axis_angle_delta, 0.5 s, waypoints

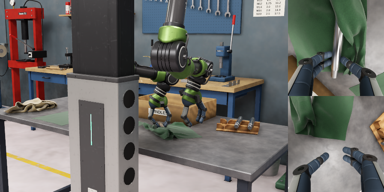R 275 -163 87, 28 0 -96, 89 -36 26, 34, tips 0 -26 145, 12 25 147, -12 25 147. L 352 60 23, 10 -10 -99, -68 71 -14, 20, tips 0 19 144, 12 -18 146, -12 -18 146. Base. Camera -1058 -889 458, 79 59 -17, 60 -80 0

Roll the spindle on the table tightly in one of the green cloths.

right position: 0.0 0.0 0.0; gripper: 3.4; thumb: 0.0 0.0 0.0; index: 0.0 0.0 0.0; middle: 0.0 0.0 0.0
left position: 0.0 0.0 -0.2; rotation: 0.92 -0.18 0.35 0.1; gripper: 2.5; thumb: 0.0 0.2 0.0; index: 0.0 -0.2 0.0; middle: 0.0 -0.4 0.0
base: 0.0 0.0 0.0
